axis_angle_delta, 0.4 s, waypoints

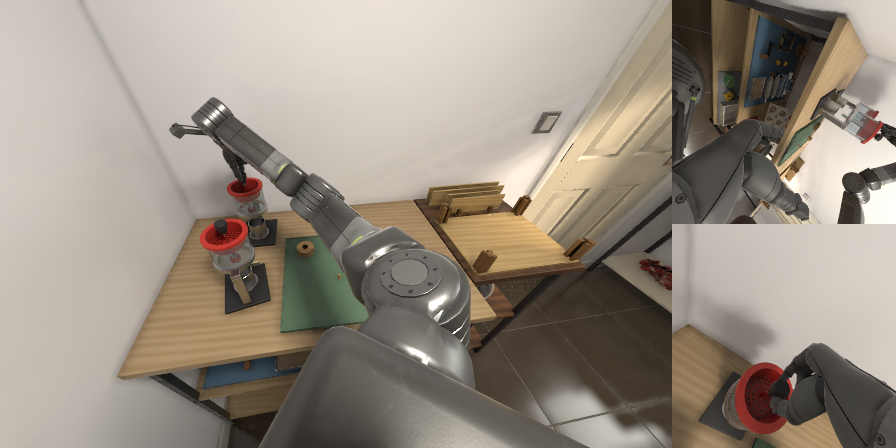R 599 -518 1133, 0 -1 -100, 56 -83 1, 14, tips 15 26 124, 15 64 126, 6 45 63, -10 43 56, -22 42 50. L 257 47 950, -4 -91 41, -30 41 86, 96, tips 15 12 123, 21 -106 124, 4 -106 125, -13 -107 122, -28 -104 102. Base. Head -63 41. Camera 30 -77 1481, 35 -68 -65, -89 -46 0

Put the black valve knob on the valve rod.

right position: 0.1 -0.1 0.1; gripper: 0.0; thumb: 0.1 1.3 -0.3; index: 0.2 -1.1 -0.3; ring: 0.0 0.0 0.0; little: 0.1 -0.1 0.1
left position: 0.0 0.0 0.0; rotation: 0.31 -0.76 -0.57 0.2
base: 0.0 0.0 0.0
